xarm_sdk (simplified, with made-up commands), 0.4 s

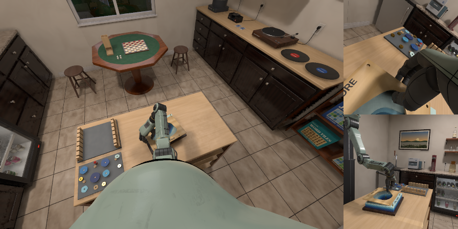R 545 92 79, -9 0 -100, -40 92 3, 25, tips 19 35 148, 30 79 149, 8 79 149, -13 51 67. Base. Camera 103 -11 954, 59 -9 -81, -15 -99 0
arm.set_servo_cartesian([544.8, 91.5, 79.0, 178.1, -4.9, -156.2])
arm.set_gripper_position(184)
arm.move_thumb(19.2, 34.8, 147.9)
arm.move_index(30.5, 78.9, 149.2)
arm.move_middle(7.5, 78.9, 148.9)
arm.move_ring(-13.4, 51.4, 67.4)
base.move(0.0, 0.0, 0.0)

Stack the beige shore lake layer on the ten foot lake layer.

arm.set_servo_cartesian([545.1, 91.7, 82.5, 179.3, -4.8, -156.3])
arm.set_gripper_position(74)
arm.move_thumb(23.5, 70.7, 133.4)
arm.move_index(28.8, 61.0, 143.5)
arm.move_middle(6.7, 62.3, 142.2)
arm.move_ring(-13.3, 50.6, 67.9)
